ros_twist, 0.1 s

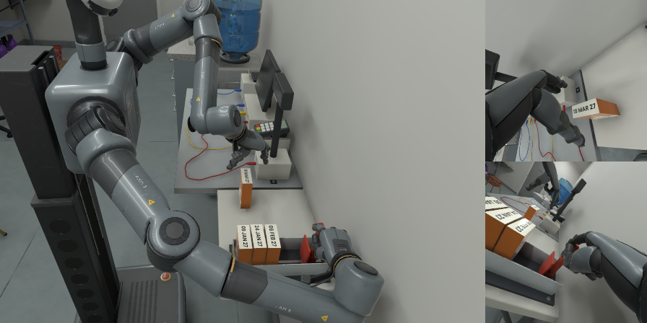R 583 -386 109, 9 41 -91, 20 88 42, 0, tips 35 78 94, 30 110 121, 6 40 65, -13 38 60. L 454 -65 161, -9 30 -95, -96 -30 0, 96, tips 17 13 122, 29 -106 123, 6 -107 125, -13 -40 67. Camera 267 -865 747, 17 80 -58, 98 -16 6

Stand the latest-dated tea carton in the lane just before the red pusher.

right_twist: {linear: {x: 0.000, y: 0.000, z: 0.000}, angular: {x: 0.00, y: 0.00, z: 0.00}}
right_gripper: {position: 0.000}
right_thumb: {thumb_x: 0.000, thumb_y: 0.000, thumb_z: 0.000}
right_index: {index_x: 0.000, index_y: 0.000, index_z: 0.000}
right_middle: {middle_x: 0.000, middle_y: 0.000, middle_z: 0.000}
right_ring: {ring_x: 0.000, ring_y: 0.000, ring_z: 0.000}
left_twist: {linear: {x: -0.005, y: 0.002, z: 0.001}, angular: {x: -0.03, y: 0.00, z: -1.19}}
left_gripper: {position: 0.096}
left_thumb: {thumb_x: 0.000, thumb_y: 0.000, thumb_z: 0.000}
left_index: {index_x: 0.000, index_y: 0.000, index_z: 0.000}
left_middle: {middle_x: 0.000, middle_y: 0.000, middle_z: 0.000}
left_ring: {ring_x: 0.000, ring_y: 0.000, ring_z: 0.000}
